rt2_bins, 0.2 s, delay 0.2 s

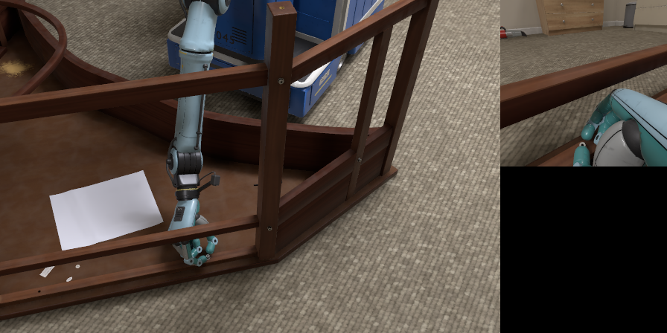R 973 315 43, 1 58 -81, 100 -2 0, 3, tips 21 41 128, 22 71 130, 8 52 88, -12 47 79, -25 47 71. Camera 1666 824 1287, -60 -34 -72, -51 86 2

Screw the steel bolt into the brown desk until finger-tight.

0 128 128 128 128 128 128 255 128 126 128 128 125 128 128 128 128 128 128 128 128 128 128
